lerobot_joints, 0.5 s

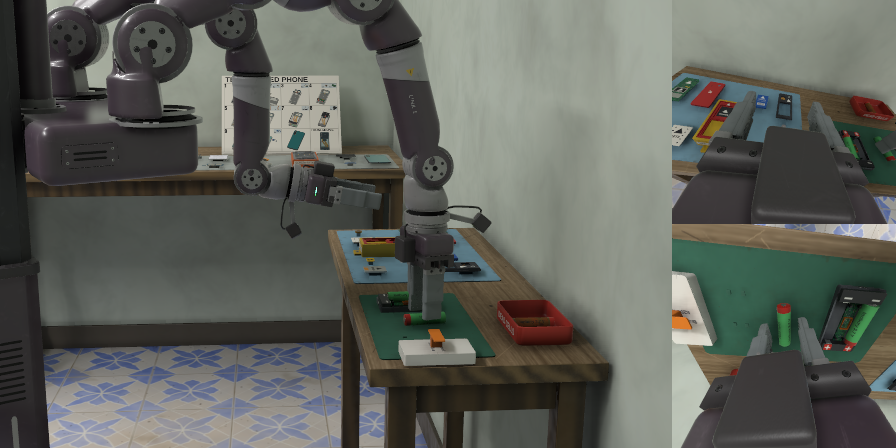R joints 22 54 31 79 -2 16 172, 430 -342 29, 0 -1 -100, 21 98 -1, 40. L joints -27 52 52 77 1 -80 0, 527 -50 145, 88 -44 -19, -45 -89 0, 76. Torso joints 792. Base. Camera -394 -1396 467, 52 83 -22, 85 -53 0
{"right_j1.pos": 22.1, "right_j2.pos": 54.2, "right_j3.pos": 31.1, "right_j4.pos": 78.7, "right_j5.pos": -2.2, "right_j6.pos": 15.7, "right_j7.pos": 171.9, "right_grip.pos": 42, "left_j1.pos": -27.3, "left_j2.pos": 52.0, "left_j3.pos": 52.0, "left_j4.pos": 76.6, "left_j5.pos": 0.6, "left_j6.pos": -80.1, "left_j7.pos": 0.2, "left_grip.pos": 81, "t1.pos": 791.5, "forward.pos": 0.0, "left.pos": 0.0, "turn_left.pos": 0.0}

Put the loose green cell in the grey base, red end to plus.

{"right_j1.pos": 22.0, "right_j2.pos": 56.7, "right_j3.pos": 28.7, "right_j4.pos": 79.5, "right_j5.pos": -2.3, "right_j6.pos": 14.8, "right_j7.pos": 172.1, "right_grip.pos": 0, "left_j1.pos": -27.3, "left_j2.pos": 52.0, "left_j3.pos": 52.0, "left_j4.pos": 76.6, "left_j5.pos": 0.6, "left_j6.pos": -80.1, "left_j7.pos": 0.2, "left_grip.pos": 81, "t1.pos": 791.6, "forward.pos": 0.0, "left.pos": 0.0, "turn_left.pos": 0.0}
